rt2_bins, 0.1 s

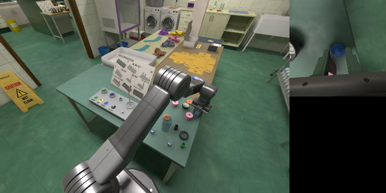R -110 -673 28, 0 0 -100, -99 12 0, 29. Base. Head -52 45. Camera -121 -68 696, 44 -55 -71, -79 -62 0

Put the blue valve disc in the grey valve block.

0 128 128 128 128 128 128 188 128 128 128 128 128
